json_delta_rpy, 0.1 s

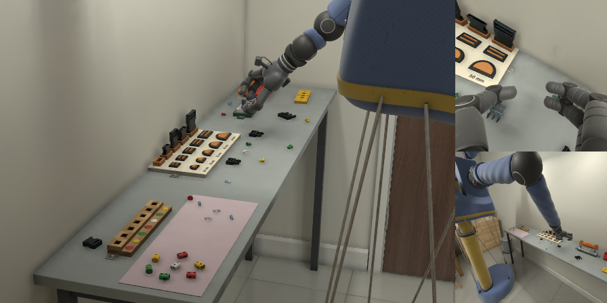R 634 -733 91, 70 -1 -72, 33 -88 33, 48, tips 0 -37 162, 15 34 161, -15 34 161. Base. Camera -72 1279 722, 33 -88 -35, -93 -36 1

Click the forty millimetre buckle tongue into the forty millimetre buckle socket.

{"arm": {"position": {"x": -8.6, "y": -18.4, "z": -3.1}, "rotation": {"roll": -2.3, "pitch": 5.7, "yaw": 2.4}}}
